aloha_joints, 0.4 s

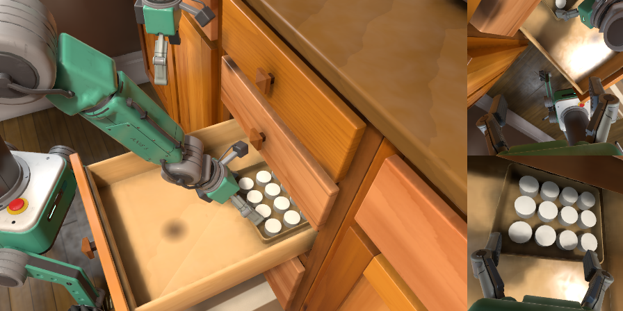R joints 78 -20 2 50 18 11 -31, 638 -21 479, 58 22 -78, 46 -88 9, 116. L joints 128 -9 21 104 -27 -27 44, 457 117 724, 0 0 -100, 0 -100 0, 116. Torso joints 178. Camera 623 -512 1188, -3 65 -76, 100 8 4
[2.230, -0.150, 0.373, 1.810, -0.473, -0.476, 0.775, 1.00, 1.355, -0.345, 0.040, 0.874, 0.312, 0.188, -0.549, 1.00, 0.178]

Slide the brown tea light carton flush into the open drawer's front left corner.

[2.232, -0.149, 0.374, 1.810, -0.473, -0.477, 0.774, 1.00, 1.430, -0.404, 0.033, 1.014, 0.617, 0.165, -0.785, 1.00, 0.178]
